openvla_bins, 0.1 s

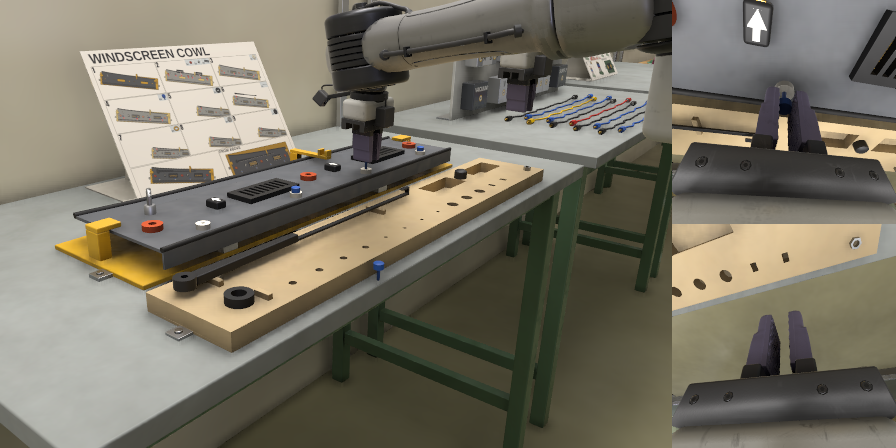R 348 -227 1193, -2 94 34, 69 -24 69, 13. L 58 -134 1189, -3 93 36, 62 -26 74, 13. Base. Camera 344, 2 -94 -34

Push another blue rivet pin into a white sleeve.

128 128 128 128 128 128 35 128 128 128 128 128 128 1 128 128 128
